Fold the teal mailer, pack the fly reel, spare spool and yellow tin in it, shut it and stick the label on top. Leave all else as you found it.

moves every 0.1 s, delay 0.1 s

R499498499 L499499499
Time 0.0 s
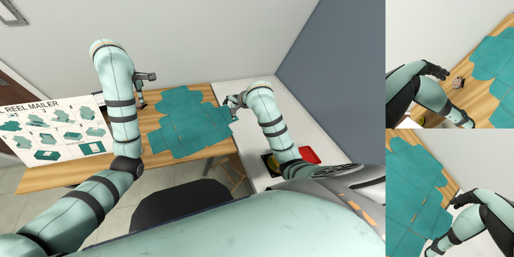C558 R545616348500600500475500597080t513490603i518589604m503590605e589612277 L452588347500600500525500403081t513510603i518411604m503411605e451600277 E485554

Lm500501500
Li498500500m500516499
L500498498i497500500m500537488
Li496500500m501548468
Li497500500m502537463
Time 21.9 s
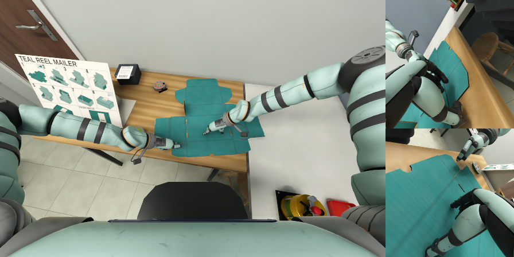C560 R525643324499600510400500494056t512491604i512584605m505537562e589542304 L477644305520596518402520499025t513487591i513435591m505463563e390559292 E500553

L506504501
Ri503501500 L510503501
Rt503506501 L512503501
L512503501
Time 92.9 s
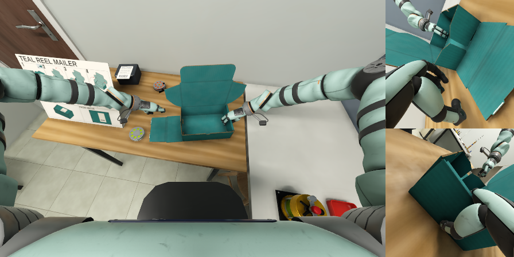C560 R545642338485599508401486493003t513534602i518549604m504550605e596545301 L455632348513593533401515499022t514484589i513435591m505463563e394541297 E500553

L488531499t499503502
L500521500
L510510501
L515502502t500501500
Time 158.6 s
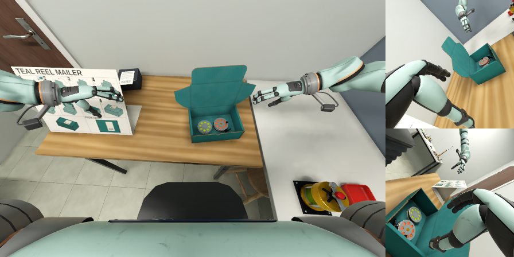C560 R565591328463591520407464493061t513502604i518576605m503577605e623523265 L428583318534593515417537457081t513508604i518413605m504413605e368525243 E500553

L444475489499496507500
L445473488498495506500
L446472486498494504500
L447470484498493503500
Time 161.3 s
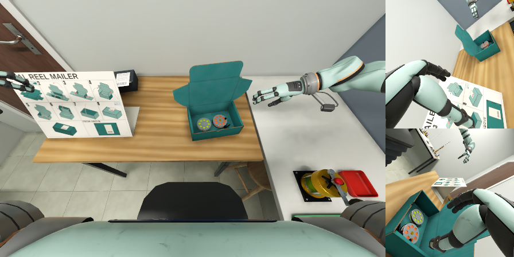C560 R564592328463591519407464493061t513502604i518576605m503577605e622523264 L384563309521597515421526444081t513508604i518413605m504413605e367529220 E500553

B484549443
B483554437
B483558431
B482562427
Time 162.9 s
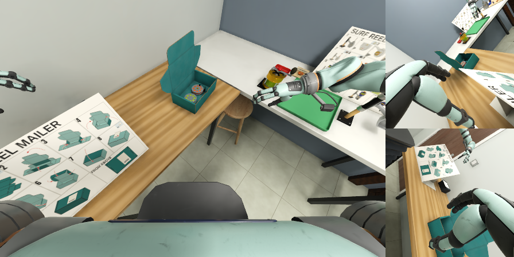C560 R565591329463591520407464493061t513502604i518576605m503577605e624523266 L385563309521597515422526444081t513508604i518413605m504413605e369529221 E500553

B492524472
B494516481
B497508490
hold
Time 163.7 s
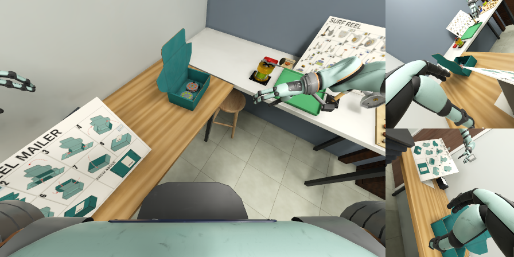C560 R565592328463591519407464493061t513502604i518576605m503577605e623523265 L385563309521597515421526444081t513508604i518413605m504413605e368529220 E500553

L489510503498500503500
L479523507496500505500
L473535505496500506500
L470543501496500506500
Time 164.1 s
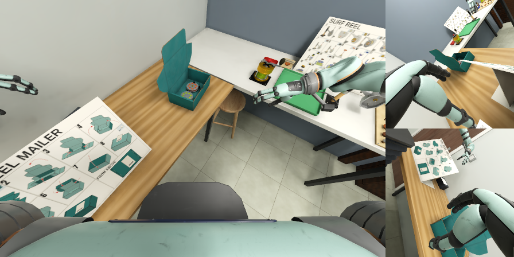C560 R565591328463591520407464493061t513502604i518576605m503577605e623523265 L380568311518598512421521443081t513508604i518413605m504413605e368527224 E500553

L468547496497500506500
L468548491497500506500
L471548486497500505500
L474549483497500505500
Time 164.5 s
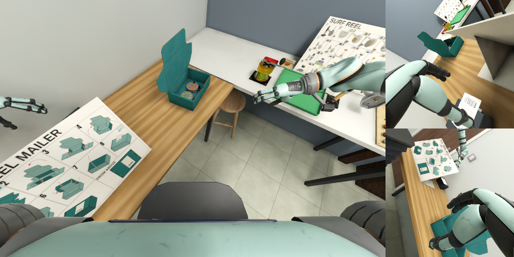C560 R565592328463591520407464493061t513502604i518576605m503577605e623523265 L366589310510599506419512443081t513508604i518413605m504413605e367526232 E500553

L478549479497500505500
L483548475497500505500
L490543474498500504500
L496537476498501503500
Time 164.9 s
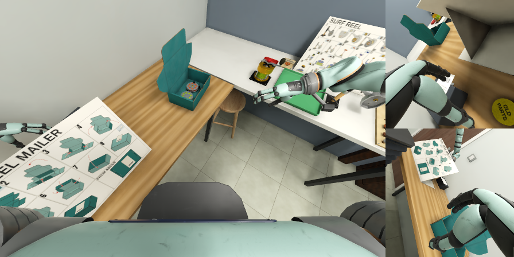C560 R565592328463591520407464493061t513502604i518576605m503577605e623523265 L355612301504600502418504442081t513508604i518413605m504413605e367528240 E500553

L500530481499501503500
L502522488e498508505
L502512494
hold
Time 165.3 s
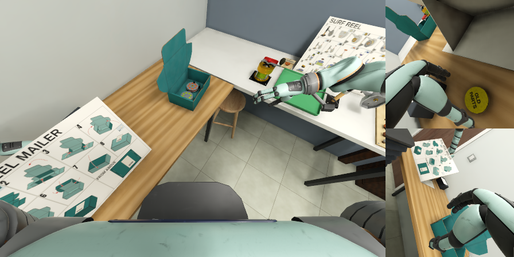C560 R565591328463591520407464493061t513502604i518576605m503577605e623523265 L354627293500600500418500443081t513508604i518413605m504413605e366531244 E500553

hold
hold
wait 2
L501498500
hold
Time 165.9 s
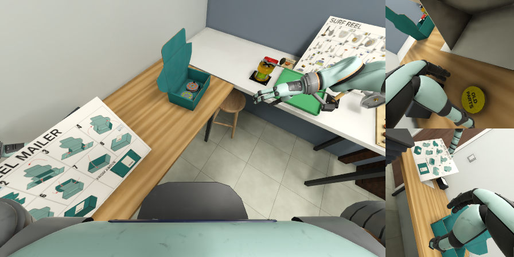C560 R565591328463591520407464493061t513502604i518576605m503577605e623523265 L354628292500600500418500443081t513508604i518413605m504413605e366531244 E500553

hold
L501498499
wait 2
L502514499t500493500i500505500m500505500
L504529499
L503530499499500500500t500494500i500505500m500505500
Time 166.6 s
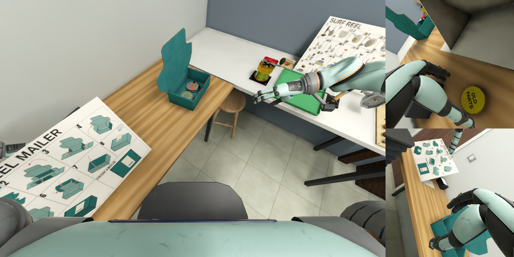C560 R565591328463591520407464493061t513502604i518576605m503577605e623523265 L355630293500600500418500443080t513507604i518415605m504414605e366533246 E500553

L501525499t500495500i500504500m500505500
L500518499t500494500i500505500m500505500
L501510499t500494500i500505500m500505500
L501504499t500494500i500505500m500505500
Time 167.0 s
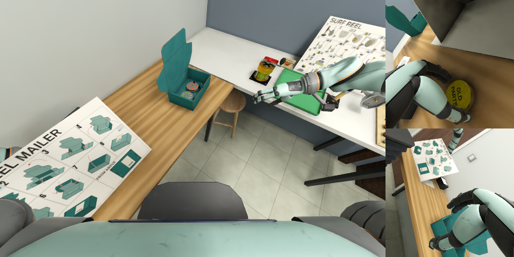C560 R565591328463591519407464493061t513502604i518576605m503577605e623523264 L356642292500600499418500443065t513499604i518421605m504421605e366540252 E500553

Lt500494500i500505500m500505500
Lt500494500i500505500m500505500
Lt500495500i500505500m500505500
Lt499500500i500501500m500505500
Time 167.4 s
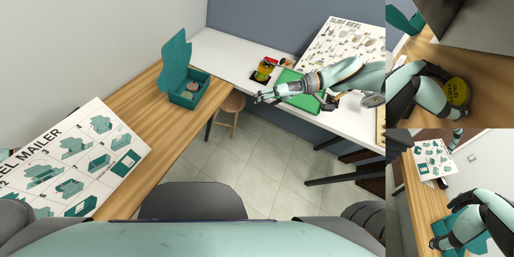C560 R565591328463591520407464493061t513502604i518576605m503577605e623523265 L356643293500600500418500443053t513492604i518427605m504426605e366541253 E500553

Lt500501500m500505500
Lm500505500
Lt500495500i500503500m500501500
Lt501486499i500508500m500502500
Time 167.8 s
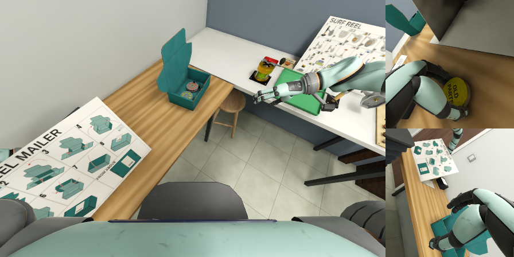C560 R565591328463591519407464493061t513502604i518576605m503577605e623523265 L356643293500600500418500443052t513493604i518428605m504430605e366541253 E500553

Lt501479497i500512499m500504499
Lt501479497i500512499m500505499
Lt501480497i499514499m500507499
Lm500508499
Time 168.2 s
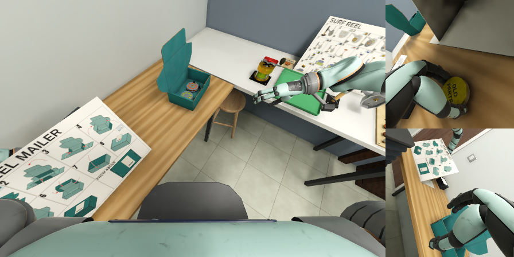C560 R565591328463591520407464493061t513502604i518576605m503577605e623523265 L356643293500600500418500443047t513489604i518429605m504429605e366541253 E500553

hold
Lt501480497m500507499
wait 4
L500499499
hold
hold
L500495499
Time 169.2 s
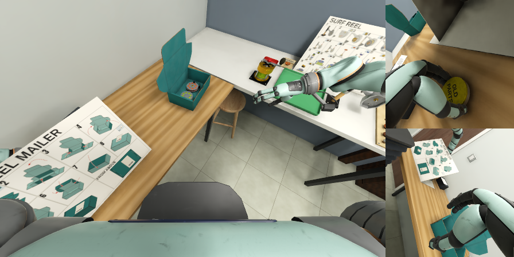C560 R565591328463591520407464493061t513502604i518576605m503577605e623523265 L356643292500600500418500443047t513490604i517430605m503430605e366541253 E500553

L500490499
L500483499
L500476499
L501470499
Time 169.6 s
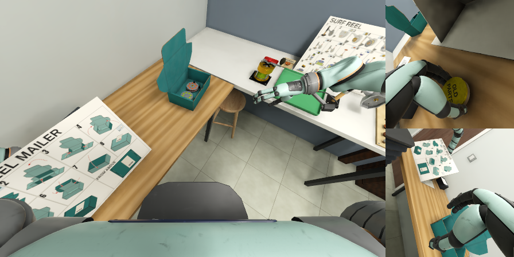C560 R565591328463591519407464493061t513502604i518576605m503577605e623523264 L355640292500600500418500443047t513490604i517430606m503430605e366538251 E500553

L501468499
L501479499
hold
hold
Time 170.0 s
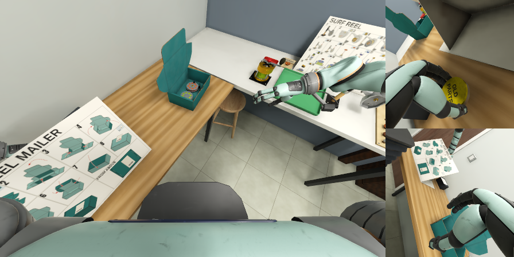C560 R565591328463591520407464493061t513502604i518576605m503577605e623523265 L355629292500600500418500443047t513490604i517430606m503430605e366532244 E500553

L500499500
L501496500
L508483503501500499500
L516468508
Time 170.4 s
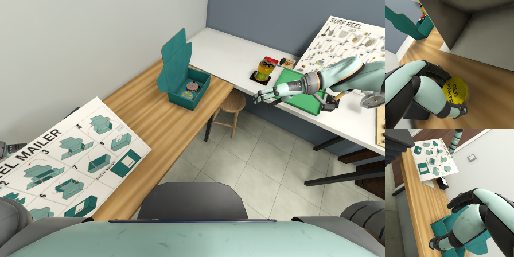C560 R565591328463591519407464493061t513502604i518576605m503577605e623523264 L356628292500600499418500443047t513490604i517430606m503430605e366531244 E500553

L523456512502500497500
L528449515503499495500
L528445515503499495500
L525443514503500496500
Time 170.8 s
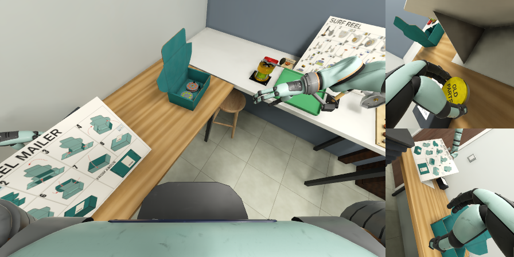C560 R565591328463591520407464493061t513502604i518576605m503577605e623523265 L365611298504600502418505442047t513490604i517430606m503430605e367525233 E500553

L522442513503500495500
L520442513504500495500
L519441513504501495500e502499491
L518442512504501494500
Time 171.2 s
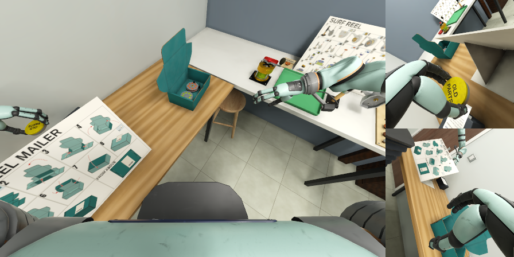C560 R565591328463591519407464493061t513502604i518576605m503577605e623523265 L375586304510599507419512443047t513490604i517430606m503430605e370521224 E500553

L518449510505500492500
L517460508505500491500t500480497i500514498
L511477504504500494500
hold
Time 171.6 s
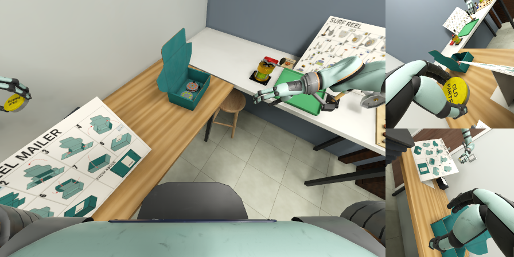C560 R565591328463591519407464493061t513502604i518576605m503577605e623523265 L383564309519597513421524444047t513490604i517430605m503430605e370521222 E500553

hold
L500499499
hold
B501497503
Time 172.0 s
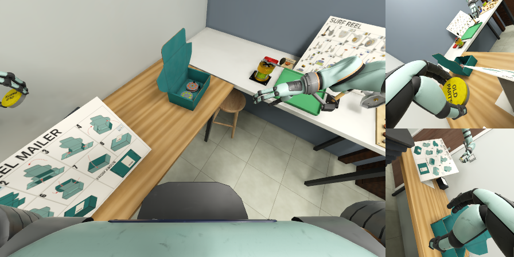C560 R565591328463591520407464493061t513502604i518576605m503577605e623523265 L384563310521597515421526444047t511490604i518430605m503430605e370521222 E500553

B504491509
B506484517
B509477524
B511471530
